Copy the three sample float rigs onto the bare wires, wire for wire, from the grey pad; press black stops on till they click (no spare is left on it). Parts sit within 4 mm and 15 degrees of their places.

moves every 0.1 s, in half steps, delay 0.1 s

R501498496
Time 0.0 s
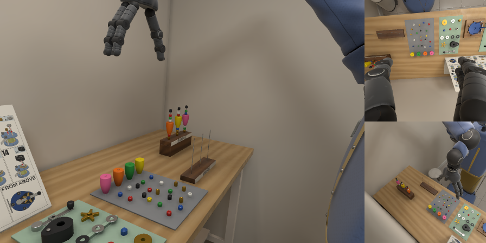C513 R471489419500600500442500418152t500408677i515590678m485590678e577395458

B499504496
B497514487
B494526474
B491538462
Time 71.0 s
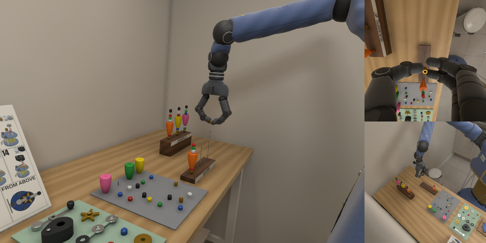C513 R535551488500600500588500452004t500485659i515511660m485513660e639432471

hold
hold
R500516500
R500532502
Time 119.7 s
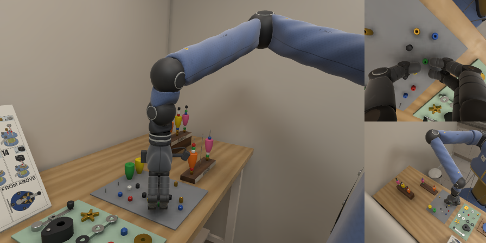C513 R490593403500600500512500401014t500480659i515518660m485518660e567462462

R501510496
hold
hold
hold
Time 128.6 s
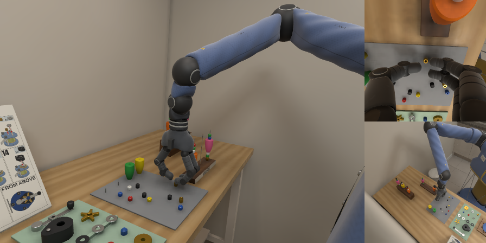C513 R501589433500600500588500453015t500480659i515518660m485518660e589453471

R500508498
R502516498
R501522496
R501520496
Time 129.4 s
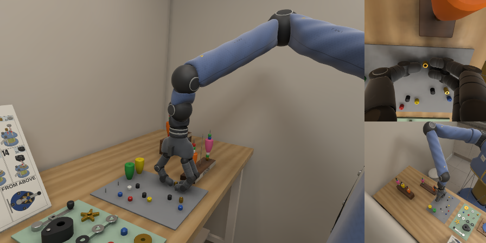C513 R501595433500600500588500453015t500480659i515518660m485518660e588457472

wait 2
Rt500504500i500496500m500496500
Rt500505500i500495500m500495500
Rt500505500i500495500m500495500
Rt500504500i500495500m500495500
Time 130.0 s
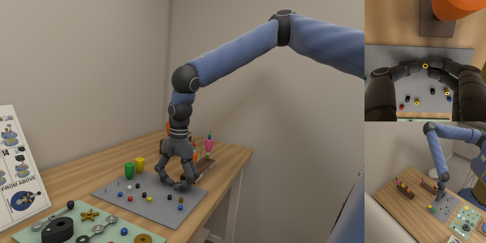C513 R501595433500600500588500453009t500483659i515515660m485515660e588457472

Rt500499500i500500501m500495500
Rt500498500i500501500m500495500
R499500496t500500499i500499499m500500499
Rm500502500
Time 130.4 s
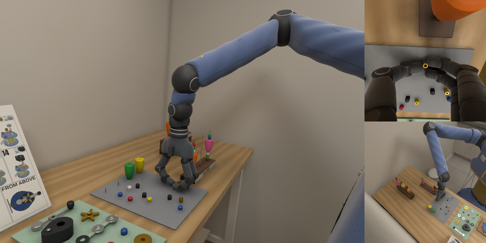C513 R501595433500600500588500453004t500484659i515513660m485509660e588457472

R498498498m500502500
R498488498t500501500i500499500
R500476498
R500458498e507472491
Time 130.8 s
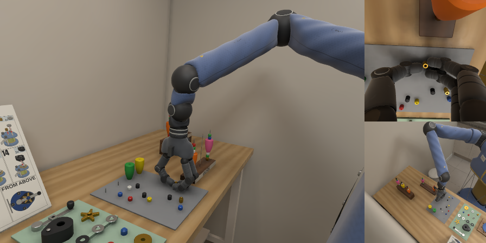C513 R501595433500600500588500453005t500485658i515513660m485510660e588457472

R500440498
R502418500
R505404507
R509398518e539440484
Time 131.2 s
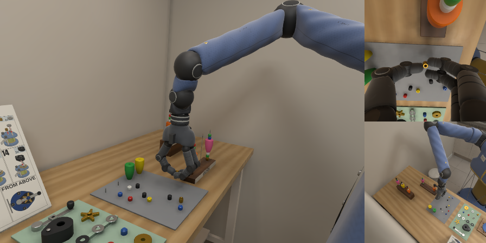C513 R502583433499600500588501453004t500485658i515513660m485510660e592448470

R514398525
R521404534
R529414545
R535424558
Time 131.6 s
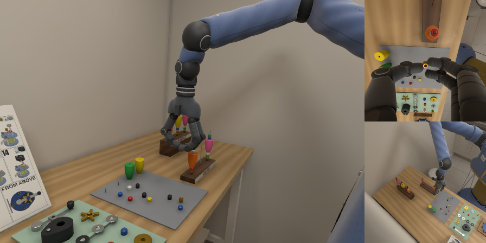C513 R505561439499600500588501453004t500485658i515513660m485510660e603436467

R544438568e563472498
R549458575e564480502
R553474577500500498500e562494508
R549494575e553506512
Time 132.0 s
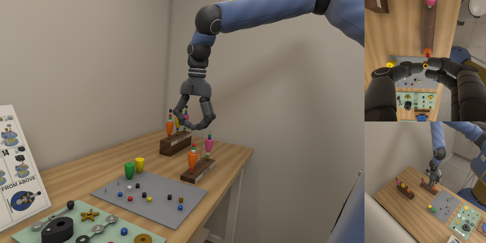C513 R515548453499600500588501453004t500485658i515513660m485510660e619429467

R542508565e541512512
R526516541
R512518516
R502510502
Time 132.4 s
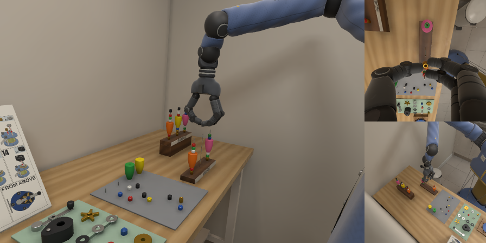C513 R524549467500600499588500453004t500485658i515513660m485510660e628431469

R500502498
hold
hold
R501514496
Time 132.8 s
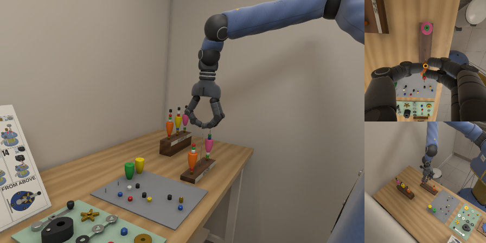C513 R524551468500600500588500453004t500485658i515513660m485510660e628431470

R501530494
R501532496
R500524498
R501520496
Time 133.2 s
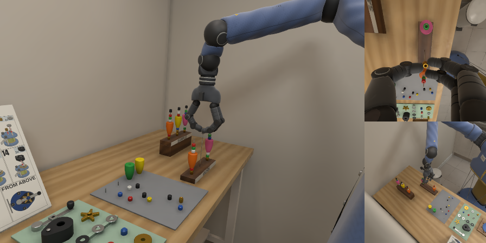C513 R525556468500600500588500453004t500485658i515513660m485510660e627434471

R501524496
R501542496i500498499e490524513
R501562496e487536518
R500576498i500499500e484546522
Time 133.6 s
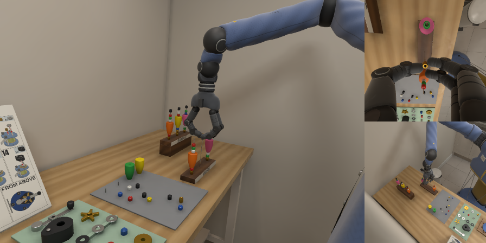C513 R525563468500600500588500453004t500484658i515513660m485510660e626438473

R500580498e482550522
R501560496
R501538496
R501516496
